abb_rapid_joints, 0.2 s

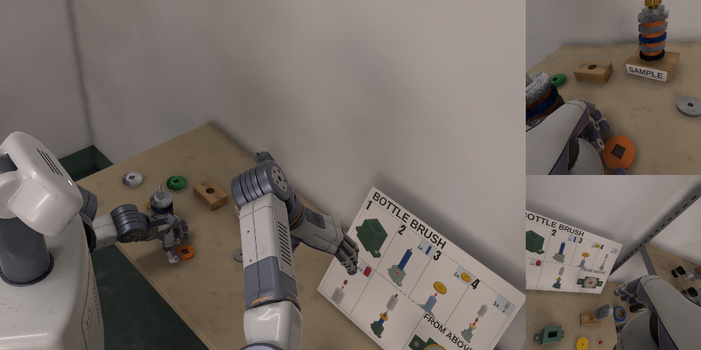R joints 111 11 -81 96 -106 97 -97, 518 59 1214, 0 0 -100, 100 0 0, 96, tips 15 -12 123, 21 106 124, 4 106 125, -13 107 122, -28 104 102. L joints -44 13 35 129 12 -55 67, 283 485 815, 39 -14 -91, -34 -94 0, 32, tips 16 -15 109, 15 -80 109, 6 -44 74, -10 -40 66, -21 -39 60. Torso joints 726. Base. Camera 299 -742 2116, 11 75 -65, 99 -12 3
T_ROB_R: MoveAbsJ [110.5,10.9,-81.4,95.7,-105.6,96.7,-97.2], vmax, fine, tool0;
T_ROB_R: g_MoveTo 96.0;
T_ROB_R: Set_thumb [14.9,-12.0,123.1];
T_ROB_R: Set_index [21.1,105.6,124.2];
T_ROB_R: Set_middle [4.0,106.3,125.3];
T_ROB_R: Set_ring [-12.5,106.7,121.6];
T_ROB_R: Set_little [-28.1,104.4,102.2];
T_ROB_L: MoveAbsJ [-43.7,13.4,35.2,129.0,12.3,-55.4,67.4], vmax, fine, tool0;
T_ROB_L: g_MoveTo 31.8;
T_ROB_L: Set_thumb [15.5,-14.8,108.5];
T_ROB_L: Set_index [15.4,-79.6,109.4];
T_ROB_L: Set_middle [6.3,-43.6,74.1];
T_ROB_L: Set_ring [-9.7,-39.8,65.9];
T_ROB_L: Set_little [-21.3,-39.2,59.8];
Set_torso [725.7];
Set_base [0.0,0.0,0.0];

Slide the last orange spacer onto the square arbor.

T_ROB_R: MoveAbsJ [110.5,11.0,-81.4,95.8,-105.6,96.7,-97.2], vmax, fine, tool0;
T_ROB_L: MoveAbsJ [-42.6,12.9,33.4,127.1,10.4,-54.0,67.9], vmax, fine, tool0;
T_ROB_L: g_MoveTo 32.1;
T_ROB_L: Set_thumb [15.4,-14.6,108.7];
T_ROB_L: Set_index [15.1,-79.7,109.4];
T_ROB_L: Set_middle [6.3,-43.6,74.2];
T_ROB_L: Set_ring [-9.7,-39.8,66.0];
T_ROB_L: Set_little [-21.1,-39.3,59.9];
Set_base [-0.1,0.1,0.0];
